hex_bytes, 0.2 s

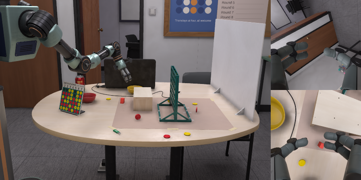R -44 442 1719, 41 91 -9, 24 -20 -95, 32, tips 0 -25 129, 12 24 131, -12 24 130. L -724 83 2085, -2 42 91, -46 80 -38, 32, tips 0 25 130, 12 -24 131, -12 -24 131. Base. Camera 570, 0 28 96, 100 0 0

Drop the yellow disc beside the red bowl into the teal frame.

5CF7197EF8E06737AEBF1800800800800800800800800800800800800800800800BFD800800800800800800800800800800800800
